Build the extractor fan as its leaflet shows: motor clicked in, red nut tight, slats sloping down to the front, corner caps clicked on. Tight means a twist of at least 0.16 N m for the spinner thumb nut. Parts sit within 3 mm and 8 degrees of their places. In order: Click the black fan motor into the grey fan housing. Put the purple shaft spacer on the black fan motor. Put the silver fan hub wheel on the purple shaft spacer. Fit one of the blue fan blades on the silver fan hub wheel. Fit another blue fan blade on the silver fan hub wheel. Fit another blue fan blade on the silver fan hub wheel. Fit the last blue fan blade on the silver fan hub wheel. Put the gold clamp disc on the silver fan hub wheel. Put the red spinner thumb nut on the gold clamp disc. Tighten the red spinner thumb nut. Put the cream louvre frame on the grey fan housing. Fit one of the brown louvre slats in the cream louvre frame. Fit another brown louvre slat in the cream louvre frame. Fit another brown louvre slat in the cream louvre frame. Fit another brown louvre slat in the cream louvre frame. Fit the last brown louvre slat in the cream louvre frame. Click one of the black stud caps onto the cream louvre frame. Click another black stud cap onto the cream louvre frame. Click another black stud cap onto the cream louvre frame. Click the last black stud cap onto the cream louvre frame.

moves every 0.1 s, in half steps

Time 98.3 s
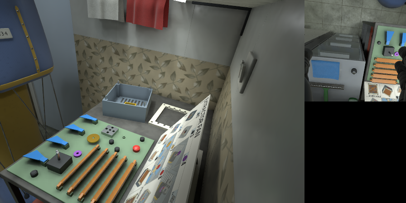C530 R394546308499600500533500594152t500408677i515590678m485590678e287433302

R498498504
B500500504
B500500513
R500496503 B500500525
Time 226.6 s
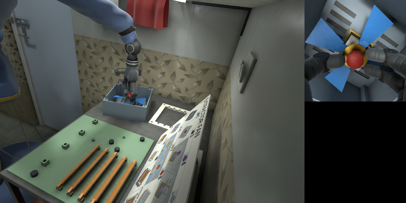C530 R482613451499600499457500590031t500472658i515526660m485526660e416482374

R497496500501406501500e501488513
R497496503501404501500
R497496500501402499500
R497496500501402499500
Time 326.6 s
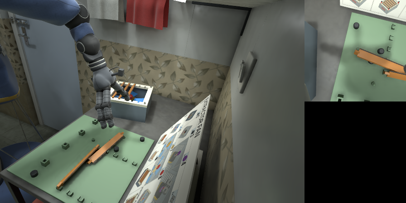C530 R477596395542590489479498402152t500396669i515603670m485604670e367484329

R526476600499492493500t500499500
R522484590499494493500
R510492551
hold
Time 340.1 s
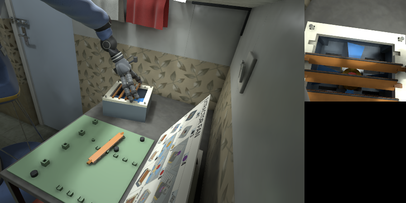C530 R491601449557582492491496400152t500393667i515602670m485605669e410482365

R494500503
R493500501
R496500501503500511500
R500498500504500521500
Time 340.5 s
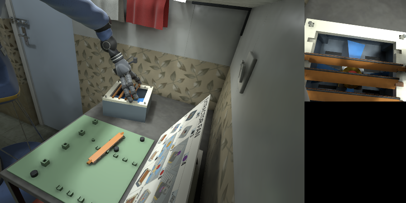C530 R490602449554584492492496400152t500393667i515602670m485605669e410482365

R504498499505500526500
R504500499505500526500
R504498499504500524500
R503498500504500518500
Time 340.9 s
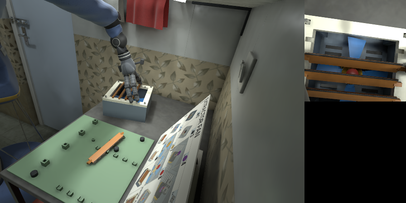C530 R491602449537593494492497400152t500393667i515602670m485605669e411483365

R501498501503500511500
hold
hold
hold
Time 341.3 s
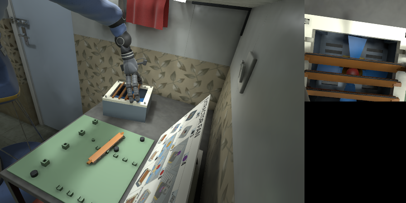C530 R492602449532595495492497400152t500393667i515602670m485605669e412483366

Rt500501501m500498501
Rt500500499m500500501
Rt500498499i500502499m500502499
Rt500497497i500503497m500503497
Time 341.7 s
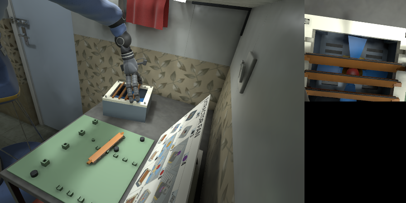C530 R492602449532595495492497400152t500392666i515603670m485606668e412484366

Rt500496497i500505496m500504496
Rt500493494i500508495m500508494
Ri500508495
R497496500m500504497
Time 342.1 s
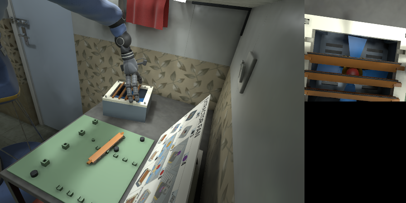C530 R492603449532595495492498400152t500386661i515611664m485613663e412484366

Ri500504498m500501499
Ri500502499
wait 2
R497494500
R497492500
R496490498
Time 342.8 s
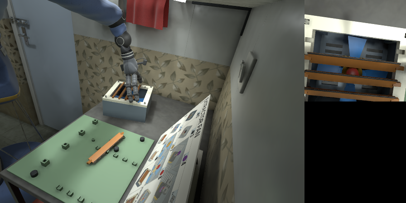C530 R492602449532595495492498400152t500385660i515614663m485613663e411484365

R494484494
R492480483501502501500
R488476467503504503500
R484480446506508506500t500496496i500505497m500506497
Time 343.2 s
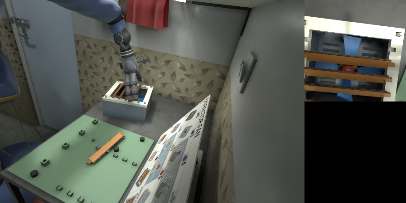C530 R491599445531595496491499400152t500385660i515614663m485613663e408484361

R479486429505510509500e462518442
R475492416504512510500t500497497e444478462
R473494405505514511500e433462467
R470496399505514511500e437488455
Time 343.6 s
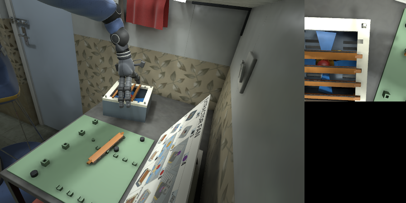C530 R486597427524597498482503402152t500381657i515618660m485619660e396482350

R471500395505514511500e445514445
R473502396504514513500
R473504399504514513500
R473510402504514513500
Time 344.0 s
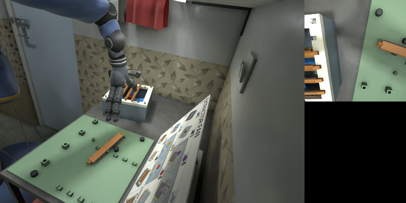C530 R480598404515599501471505404152t500381657i515618660m485619660e383484338

R471520403504514513500
R473532407503512511500
R475544413503512511500
R478550422501512510500
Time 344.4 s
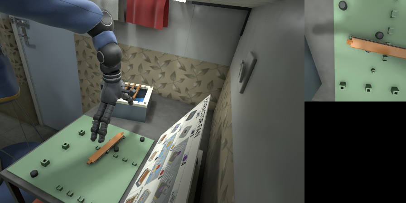C530 R475606383506600504461506408152t500381657i515618660m485619660e375487331

R483548433500510508500
R484540449501506507500
R487528463500504506500
R489516477499504501500
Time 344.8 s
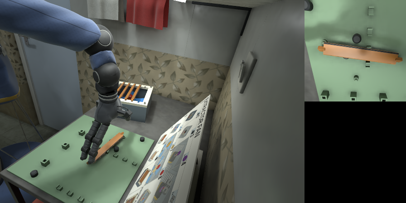C530 R472616371501600505456505410152t500381657i515618660m485619660e373490329

R493506490
R496500496499500501500
hold
R499498501500500500500
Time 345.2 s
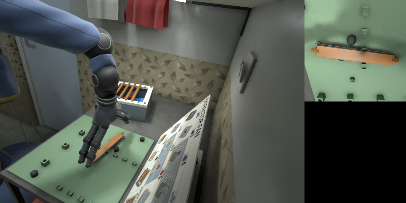C530 R471617369500600504455504411152t500381657i515618660m485619660e374490329

hold
hold
R499500501
R499508501499500501500
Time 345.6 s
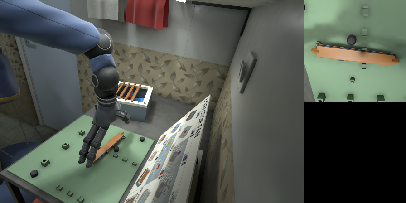C530 R471617369500600504455504411152t500381657i515618660m485619660e374490329

R499518501
R499526501497500500500
R499524501
R499520501497500500500
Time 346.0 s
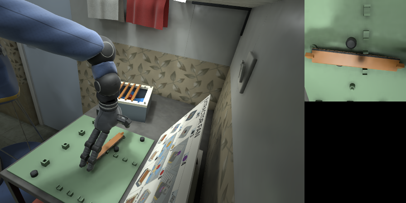C530 R471623369500600503455502411152t500381657i515618660m485619660e377492329

R497512500
R497504500
R499498501
hold
Rt500509508i500491506m500490506
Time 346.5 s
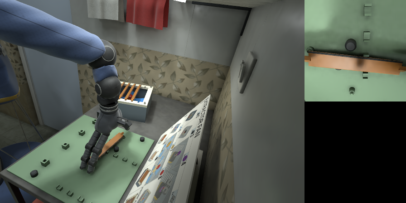C530 R472625369499600502455502411152t500381657i515618660m485619660e378493329

Rt500512511i500487509m500486509
Rt500512510
Rt500506505i500491506m500491506
Rt500503502i500496502m500497502
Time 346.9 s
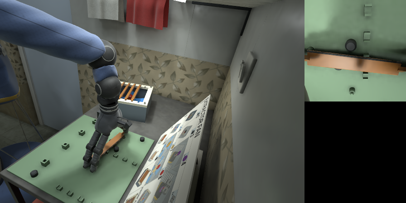C530 R472625369499600502455502411152t500393667i515606669m485607668e378493329

Rt500503502i500496502m500497502
Ri500498501
Rt500504502i500498501m500496502
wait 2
R497494500
R497490500
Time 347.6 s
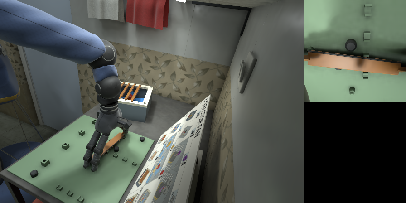C530 R472625369499600502455502411152t500394668i515602671m485606668e378493329

R497484500
R496478501
R496476501
R497478500
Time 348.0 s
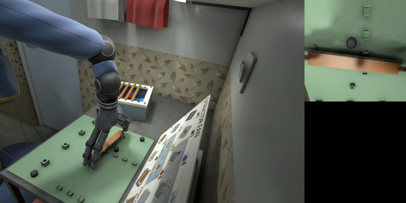C530 R471622369500600502455502411152t500394668i515602671m485606668e377491329

R497482500
R497486500
hold
hold
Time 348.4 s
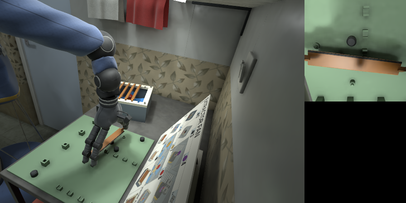C530 R471619369499600502455502411152t500394668i515602671m485606668e376490330

hold
R499494501
hold
R497490500
R499484501
